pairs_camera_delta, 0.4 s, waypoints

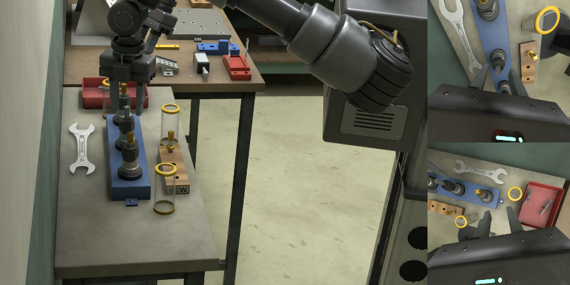R -179 -210 1625, -41 89 20, -59 -43 69, 34. L -188 -77 1474, -7 88 48, 97 18 -19, 44. Base. Camera 786, 7 -87 -48

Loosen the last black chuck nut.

R: position x=-1 y=+0 z=+0 rotation rx=+0.1 ry=+0.0 rz=-0.2 | L: position x=-4 y=+33 z=+18 rotation rx=-0.2 ry=+4.8 rz=+2.9 | base forward=+0 left=+0 turn_left=+0.0
